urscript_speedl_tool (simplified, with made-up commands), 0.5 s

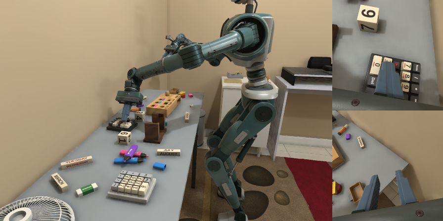R -12 219 1630, -56 64 -52, -68 0 74, 29. L -181 374 908, -19 78 -60, -95 1 32, 0. Base. Camera 426, 0 35 94, 100 0 0

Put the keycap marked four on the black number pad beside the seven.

right: speedl(in_tool([0.000, 0.000, 0.000, 0.00, 0.00, 0.00]), a=5)
right: rq_move(188)
left: speedl(in_tool([0.055, 0.000, -0.116, -0.26, -0.04, 0.32]), a=5)
left: rq_move(188)
set_base([0.000, 0.000, 0.000])
